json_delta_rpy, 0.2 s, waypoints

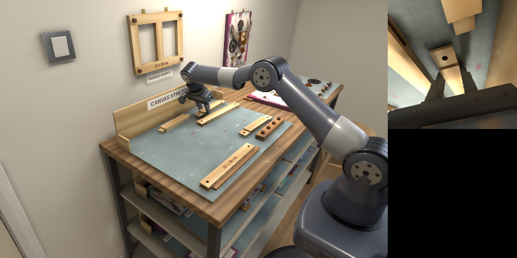R 719 -125 32, 2 -44 -90, 100 4 0, 33. Base. Camera 80 702 535, 56 -66 -50, -76 -65 1

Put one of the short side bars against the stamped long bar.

{"arm": {"position": {"x": -5.9, "y": 10.0, "z": 25.8}, "rotation": {"roll": 0.0, "pitch": 0.0, "yaw": 1.3}, "grip": 0.22}}
